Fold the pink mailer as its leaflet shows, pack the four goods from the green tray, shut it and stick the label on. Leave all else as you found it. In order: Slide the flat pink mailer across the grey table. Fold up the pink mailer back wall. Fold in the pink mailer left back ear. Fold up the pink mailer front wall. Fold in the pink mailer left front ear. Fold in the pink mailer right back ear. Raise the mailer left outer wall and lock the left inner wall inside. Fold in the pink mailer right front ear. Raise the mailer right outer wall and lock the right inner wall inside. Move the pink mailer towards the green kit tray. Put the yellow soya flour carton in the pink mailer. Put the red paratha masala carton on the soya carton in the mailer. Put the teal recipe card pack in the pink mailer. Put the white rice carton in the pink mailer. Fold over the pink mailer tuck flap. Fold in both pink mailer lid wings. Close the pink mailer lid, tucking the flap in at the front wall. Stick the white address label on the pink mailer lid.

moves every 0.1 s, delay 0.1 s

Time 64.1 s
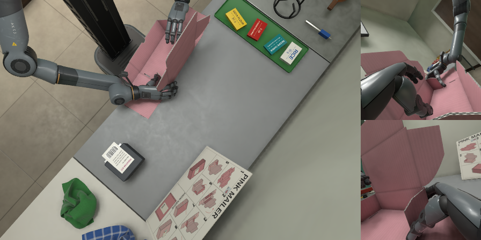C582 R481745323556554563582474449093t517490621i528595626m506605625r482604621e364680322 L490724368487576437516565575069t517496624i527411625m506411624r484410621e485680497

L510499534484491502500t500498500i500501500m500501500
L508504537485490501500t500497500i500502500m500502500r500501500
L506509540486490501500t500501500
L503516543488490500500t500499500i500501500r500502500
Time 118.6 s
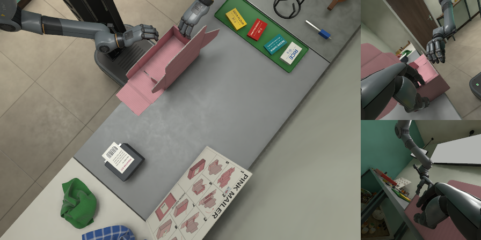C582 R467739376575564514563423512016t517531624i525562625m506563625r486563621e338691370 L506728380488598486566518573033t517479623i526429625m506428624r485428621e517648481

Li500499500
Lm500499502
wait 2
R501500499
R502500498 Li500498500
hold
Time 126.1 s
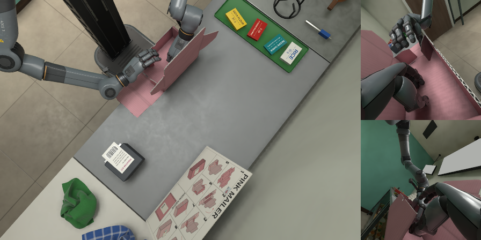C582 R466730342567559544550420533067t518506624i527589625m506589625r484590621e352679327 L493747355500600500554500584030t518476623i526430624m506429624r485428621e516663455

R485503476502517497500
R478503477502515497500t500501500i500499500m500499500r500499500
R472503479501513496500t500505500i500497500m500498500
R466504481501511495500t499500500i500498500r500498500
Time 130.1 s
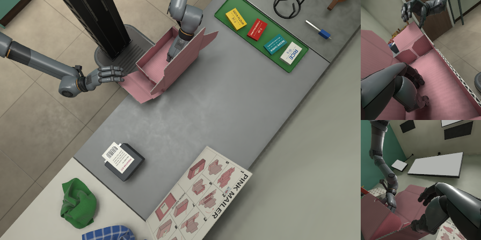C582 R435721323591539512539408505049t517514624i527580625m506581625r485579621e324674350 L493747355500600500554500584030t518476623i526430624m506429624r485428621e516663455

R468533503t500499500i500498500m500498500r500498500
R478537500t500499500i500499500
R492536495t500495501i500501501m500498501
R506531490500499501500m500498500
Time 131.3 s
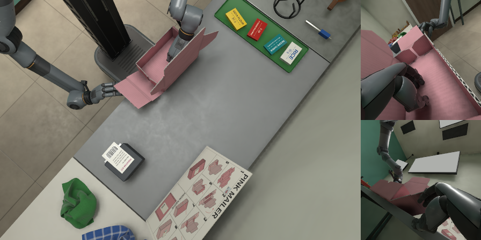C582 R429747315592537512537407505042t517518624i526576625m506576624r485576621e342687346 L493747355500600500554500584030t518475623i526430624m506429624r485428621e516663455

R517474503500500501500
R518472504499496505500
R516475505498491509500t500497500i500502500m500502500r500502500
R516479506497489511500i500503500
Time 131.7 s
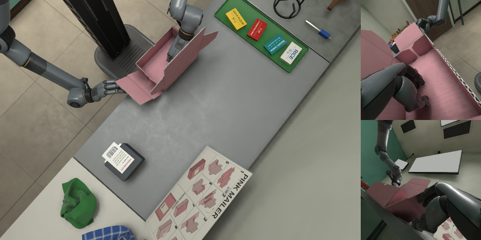C582 R435739316591540514540408506042t517518624i526576625m506576624r485576621e337683345 L493747355500600500554500584030t518475623i526430624m506429624r485428621e516663455

R516483507497489512500
R516486508497488512500t500496500i501506499m500504500r500504500
R516488509496488511500t500498500i500504499m500502500r500502500
R517490509495488511500t500495500i501508499m500505500r500505500
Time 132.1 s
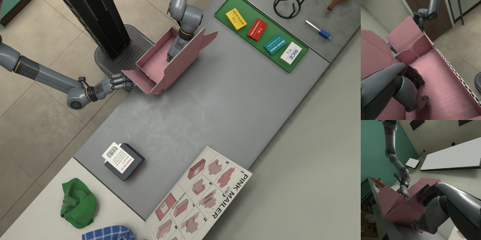C582 R441731320578556527553417518047t517515624i526578625m506579624r485579621e334674336 L493747355500600500554500584030t518476623i526430624m506429624r485428621e516663455

R518491509495488511500t500498500i501505500m500502500r500502500
R518494509495489510500t500494500i501509500m500506500r499506500
R518496508494488510500i501508500
R520497502495485508500i501507500
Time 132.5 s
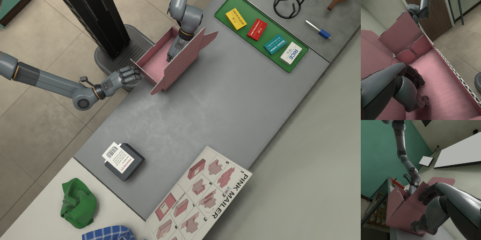C582 R448728325563570534561428534056t517511624i527584624m506583624r484583621e338667326 L493747355500600500554500584030t518476623i526430624m506429624r485428621e516663455

R522498495497483505500t500501500i500503500m500499500r500499500
R521501497499484502500i500502501
R519503503499486501500i500498501m500497500r500497500
R516505508500491501500t500502500i500497500m500499500r500496500
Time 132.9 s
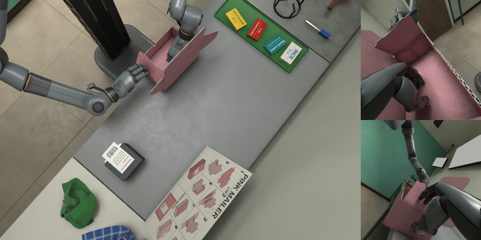C582 R455727325548576543556435551061t517509624i527587624m506585624r484585621e351665316 L493747355500600500554500584030t518476623i526430624m506429624r485428621e516663455

R514508509499496501500t501511499i499493500m500497500
R511512510495499505500t501522497i499488499m500494499
R510515509490500510500t501524496i499486499m500494500r500498500
R507514506487500512500t499495500i500501500m500499501
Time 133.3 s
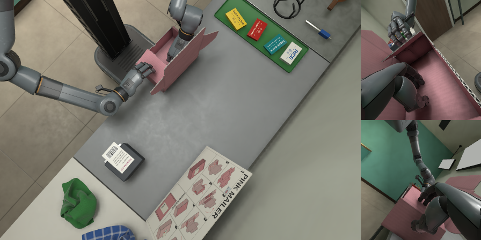C582 R460730328542579545554439558045t517518623i527579625m506580624r484581621e359667314 L493747355501600500554500584030t518476623i526430624m506429624r485428621e516663455

R504513503486500512500t499489502i500501500m500499501r500496500
R503511501486500512500t499485503i500504501
R503509500488501511500t500498501m500499500
R503510501489501509500t501507499i500496500m500498500r501494500
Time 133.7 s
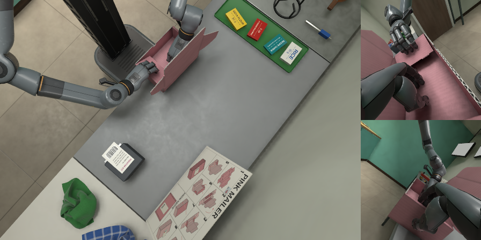C582 R461735330526592528562462568045t517517624i526578625m506579624r485578621e362661309 L493747355500600500554500584030t518475623i526430624m506429624r485428621e516663455

R504512503490500509500t501510499
R504513503491500509500i500495499r500499500
R504514503491500509500i500496500m500498500r500499500
R504515502490500509500t500503500i500496500m500498500r500499500
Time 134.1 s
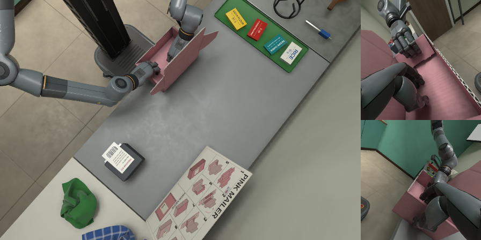C582 R462739331513598514567481572036t518524623i526576625m506577624r485574621e367656306 L493747355500600500554500584030t518475623i526430624m506429624r485428621e516663455

R504514501491500509500t500503500i500496500m500498500
R503509500494500506500t500505499i500495500m500497500
Rt500507498i500495499m500497499r500498500
Rt500509498i500495499m500497499
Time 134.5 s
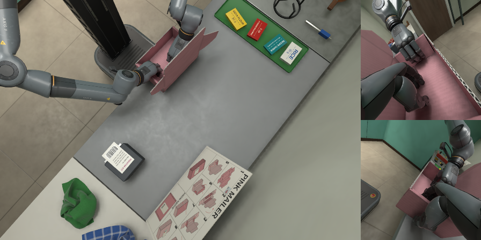C582 R463744331501600502568498573033t517525623i526573625m506575624r485574621e375652303 L493747355500600500554500584030t518475623i526430624m506429624r485428621e516663455

R501501499t500509498i500495499m500497499
Rt500506499i500497499r500498500
Rt501503500i500498500m500500501
Rt500501500i500499500
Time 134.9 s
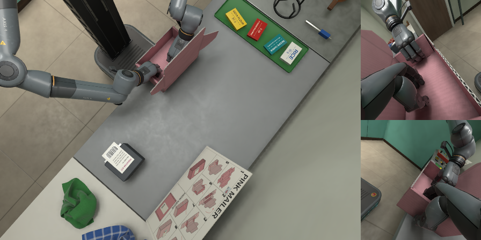C582 R463745331501600501568498573027t517528623i526571624m506572623r485572621e375652303 L493747355500600500554500584030t518476623i526430624m506429624r485428621e516663455

R501501500t501505499i500498500r500498500
R500504500t501508498i500497499m500499499
R499505499499500501500t501513497i500494499m500497499
R499505500t501516496i499492499m500496499r500497499
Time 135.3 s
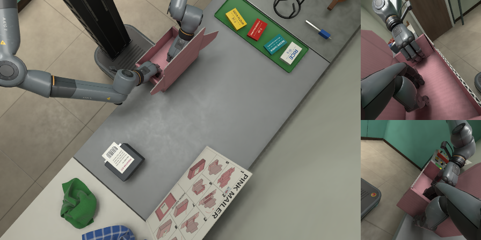C582 R463745331501600501568498573028t517527623i526571624m506572624r485570621e375652303 L493747355500600500554500584030t518476623i526430624m506429624r485428621e516663455

R499505499t502516496
R498505499500500501500t502517495i499490498m500495499
R498505498t502519495i499489498
R498504498t503519494m500494499
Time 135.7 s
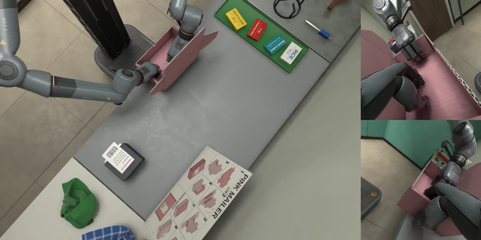C582 R462745331501600500568499573025t517529623i526570624m506571624r485570621e375652303 L493747355500600500554500584030t518475623i526430624m506429624r485428621e516663455

R498504498t503520494i499488497r500497499
R498504497t503521493i499487496m500493498
R497504497t503522492i499486496
R497503497
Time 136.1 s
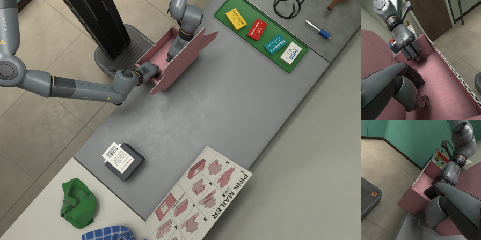C582 R462745331501600501568499573023t517530623i526570624m506570624r485569621e375652303 L493747355500600500554500584030t518475623i526430624m506429624r485428621e516663455

R497503496t503522492i499485496m500492498
R497503497
R497502497t504522492i499484496m500492498r500496500
R497502497
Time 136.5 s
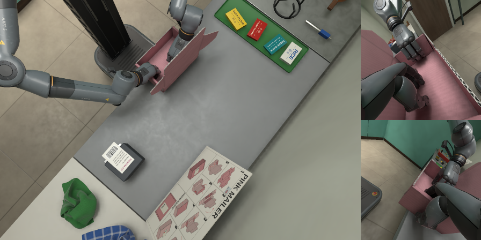C582 R461745330501600500568499573016t517535622i525567624m506568623r486568620e374652303 L493747355500600500554500584029t518475623i526430624m506429624r485428621e516663455

Rt504521492i499484496m500492498r500496500
Rt504521491i499485495m500492498r500496499
hold
Rt504519491i499487495m500494498r500498500
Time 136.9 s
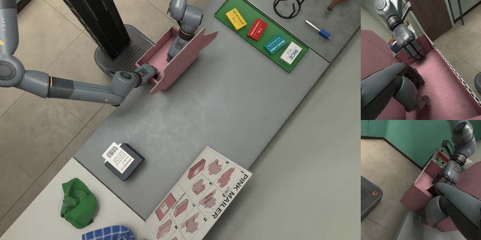C582 R460745329501600500568499573005t517540621i525562623m506563623r486564620e374652303 L493747355500600500554500584030t518476623i526430624m506429624r485428621e516663455

Rt504519492i499487496
hold
Ri499486496m500494499r500498500
hold
hold
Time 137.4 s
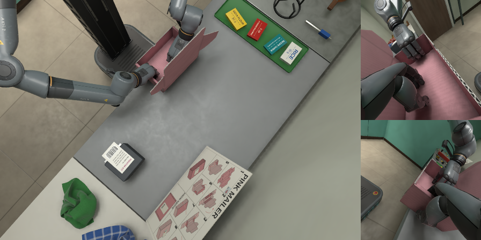C582 R460745329500600500568500573004t517541621i525561624m506562623r486563620e374652303 L493747355500600500554500584030t518476623i526430624m506429624r485428621e516663455

R501502501t504515494i499489496m500495498r500498499
R501503501t504511496i499492497m500496498
Rt502507498i500496499m500498499r500499500
R501503501t500501499i500499500m500500501r500501500
Rt500500499i500501500m500501500r500502500
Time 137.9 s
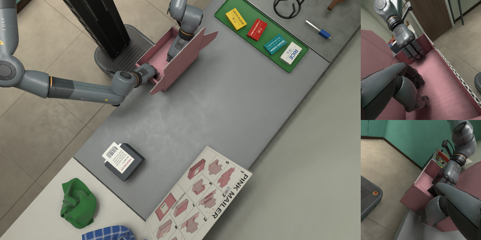C582 R460745329501600500568499573005t517539622i525560624m506561623r486562620e374652303 L493747355500600500554500584030t518476623i526430624m506429624r485428621e516663455

R502503502t500499499i500502500m500502500r500503500
R502503502t500501500i500501500m500501500r500501500
R503502501t500501500i500502500m500502500r500501500
R502501500t501495500i500505500m500505500r500504500
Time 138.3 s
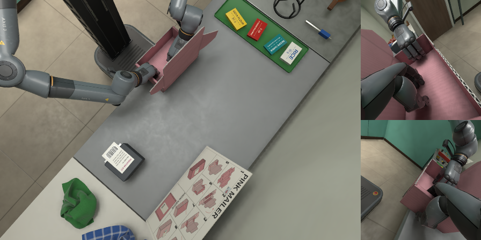C582 R461746330500600500568500573010t516536622i525562624m506563623r486564620e374652303 L493747355500600500554500584030t518476623i526430624m506429624r485428621e516663455

R502498500t501492501m500504501r500504501
R501496499t501490501i500505501m500504501r500504501
R500495498t500491502i500504501m500503501r500503501
R500495497t500493501i500505501m500505500r500504500
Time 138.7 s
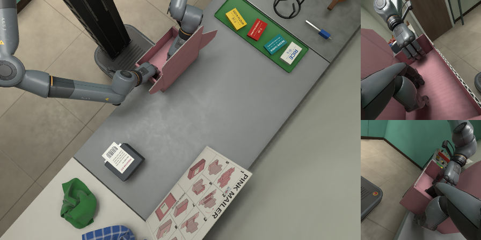C582 R461745330500600500568500573021t517529623i525567624m506567624r486568621e374652303 L493747355500600500554500584030t518475623i526430624m506429624r485428621e516663455

R501495497r500504500
R501496498m500503500
hold
Rt500499500
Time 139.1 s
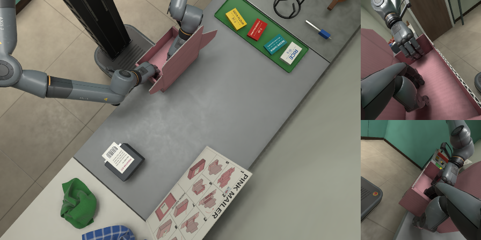C582 R460743330500600500568500573032t517522624i526571625m506572624r485572621e373650303 L493747355500600500554500584030t518475623i526430624m506429624r485428621e516663455

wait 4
R501502499
hold
hold
hold
R501485499502500499500
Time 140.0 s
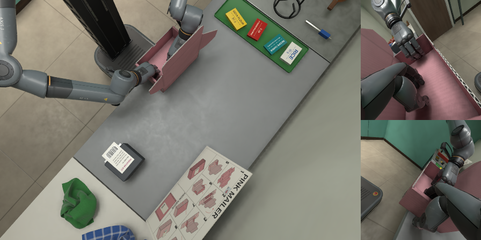C582 R460743330500600500568500573033t517522624i526571625m506572624r485572621e373650303 L493747355500600500554500584030t518475623i526430624m506429624r485428621e516663455

R500470499504500497500
R500465498505500496500
R498468497505500496500
R493477490506500495500
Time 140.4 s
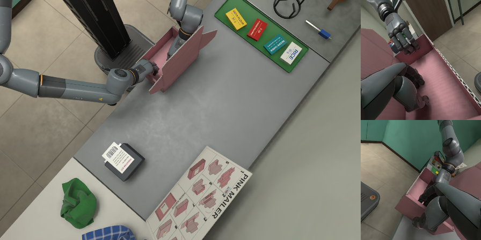C582 R460733330504600505568494573033t517522624i526571625m506572624r485572621e369646302 L493747355500600500554500584030t518475623i526430624m506429624r485428621e516663455

R488489484507500494500
R491500487505500496500
R497507495
R502510499
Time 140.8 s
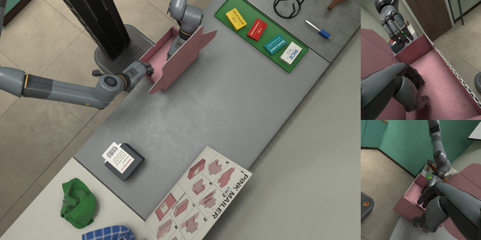C582 R456726325512599512567483572033t517522624i526571625m506572624r485572621e361644304 L493747355500600500554500584030t518476623i526430624m506429624r485428621e516663455

R502509500
R501508499i500501500
hold
Ri500502500
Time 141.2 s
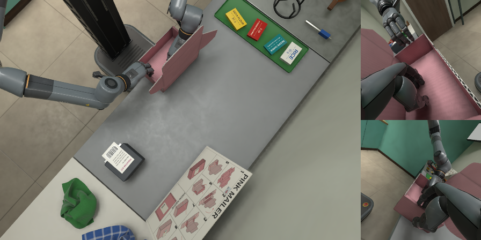C582 R457727326513598513567482572033t517522624i526570624m506572624r485572621e361646304 L493747355501600500554500584029t517475623i526430624m506429624r485428621e516663455

hold
Ri500502501
R501510499
R501512498i500503501
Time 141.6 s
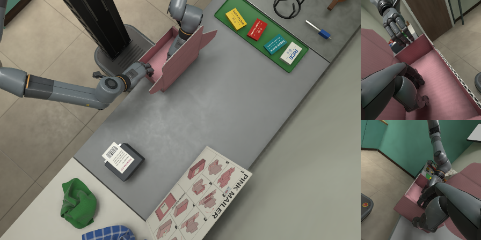C582 R457728326513598513567482572033t517522624i526571624m506572624r485572621e361646304 L493747355501600500554500584030t517475623i526430624m506429624r485428621e516663455

R500514498m500501501
R500515498i500504501
hold
hold
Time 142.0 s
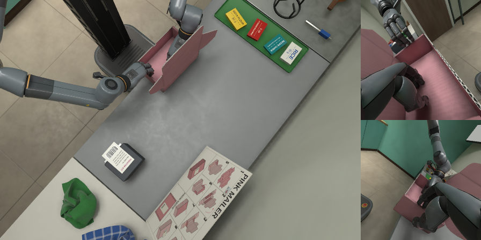C582 R457728326514598514567480572033t517522624i526571624m506572624r485572621e361647304 L493747355501600499554500584029t517475623i526430624m506429624r485428621e516663455

Ri500504502
Ri500505502m500501502
R500510498
R501507498
R501507499
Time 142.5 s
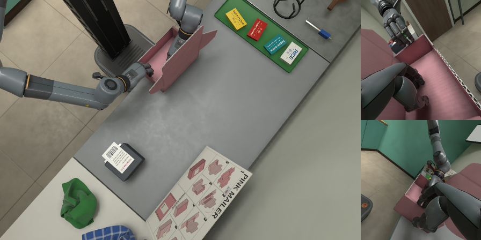C582 R456728326513598514567481572034t517522624i526572625m506572625r485572621e361647304 L493747355501600500554500584030t517475623i526430624m506429624r485428621e516663455

Ri500499499
Ri500497499
hold
L502507502
L502498502
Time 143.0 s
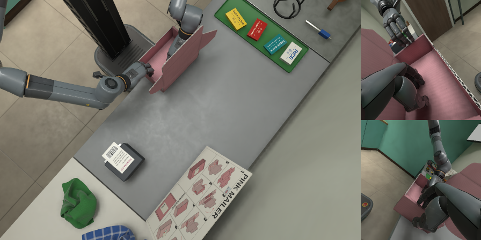C582 R457728326513598513567481572034t517522624i526573625m506571624r485572621e361646304 L493747355500600500554500584029t517475623i526430624m506429624r485428621e516663455

Rm500502502 L501486502
L501471500t500502500e508484508
L502462502t500502500e510479509
L503463505500501500500e509479512
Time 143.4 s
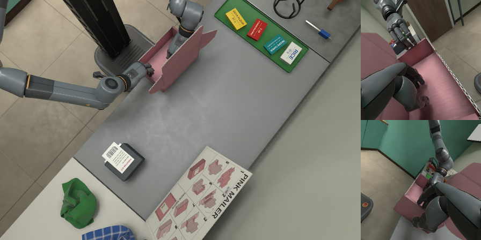C582 R457728326513598513567481572033t517522624i526572625m506571624r485572621e361646304 L493740356500600500554500584032t517477623i526429624m506429624r485428621e517659457

Rm500503502 L506466508499502501500
L511474515497504503500
L516483523496506504500
L518492530495507504500
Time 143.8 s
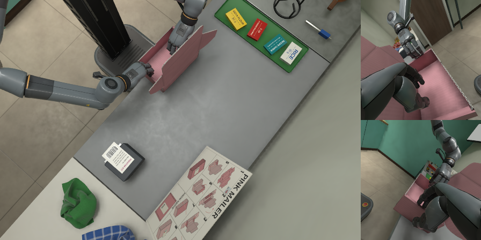C582 R457728326513598513567481572034t517522624i526572625m506572624r485572621e361646304 L495727359500600498556502583033t517478623i526429624m506429624r485428621e521650464

L519499532495508505500
Rm500502503 L518506532495507505500
L516510529495506505500
L509508517497504503500
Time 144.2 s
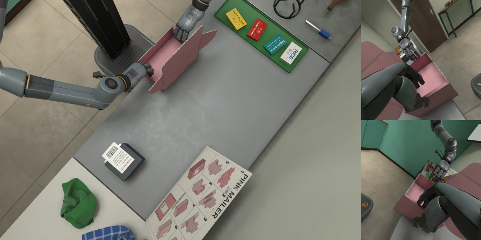C582 R457728326513598513567482572034t517522624i526572625m506572624r485572621e361646304 L503724374492599489564513575033t517478623i526429624m506429624r485428621e519646477

R500507498m500503502 L504503505
hold
Rm500504502
hold
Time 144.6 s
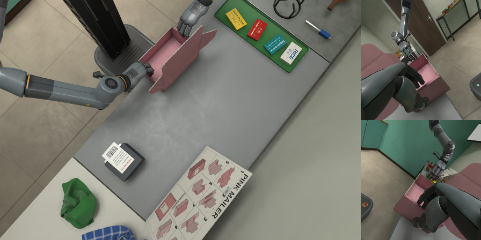C582 R457728326513598513567482572034t517522624i526572625m506571625r485572621e361646304 L505725378489598487567518572033t517478623i526429624m506429624r485428621e518647480

hold
L502502499
L502503499
hold
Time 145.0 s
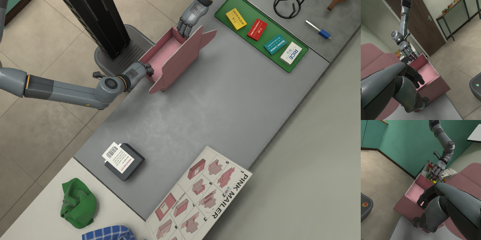C582 R457728326513598513567482572034t517522624i526572625m506572625r485572621e361646304 L505726378489598487567517573033t517478623i526429624m506429624r485428621e518647480

hold
hold
L501504498
L501506498
Rm500503501 L501507499
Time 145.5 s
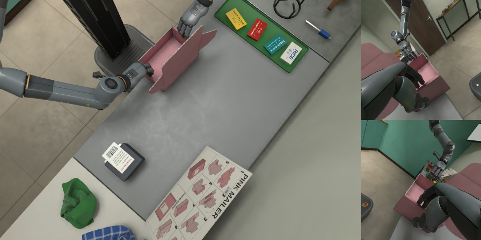C582 R457728326513598513567482572034t517522624i526572625m506572625r485572621e361646304 L505726378489598487567517573033t517478623i526429624m506429624r485428621e518648479

L501507499
Lm500499501
L502506500
Li500499500m500498502
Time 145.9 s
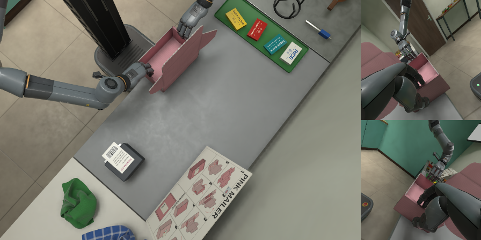C582 R457728326513598513567482572034t517522624i526572625m506573624r485572621e361646304 L505728378489598486567518572033t517478623i526429624m506429623r485428621e518649479

hold
L502506500m500497502
Rm500502502 L502509500
L502513500
L502516500m500497503
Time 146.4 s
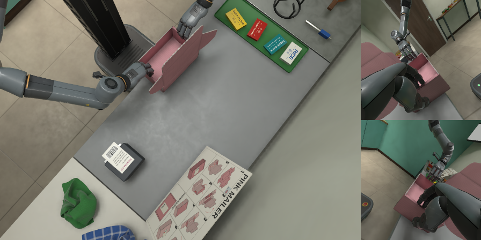C582 R457728326513598513567482572034t517522624i526572625m506573624r485572621e361646304 L505728378488598486567519572033t517478623i526428624m506429623r485428621e518649479

Rm500502502 L503518501m500496504
hold
L503517502i500499501
Lm500495506
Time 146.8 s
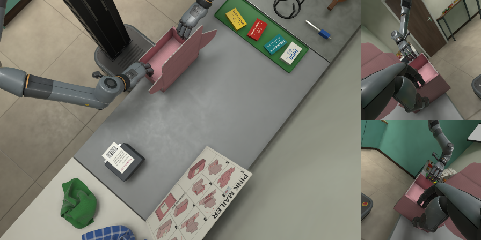C582 R456728326513598513567482572034t517522624i526572625m506573625r485572621e361646304 L504728377488598484567520572033t517478623i526429624m506430622r485428621e517650479

hold
Rm500501502 L503513501m500494506e502499495
L503510501m500494506
L503507501m500493506
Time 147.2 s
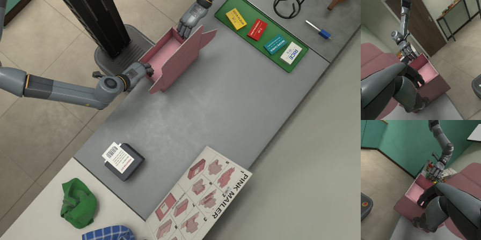C582 R457728326513598513567482572034t517522624i526572625m506572625r485572621e361646304 L505728378488598484567520572033t517478623i526428625m506429623r485428621e518649479

L502505501
hold
L501506499m500493503
hold
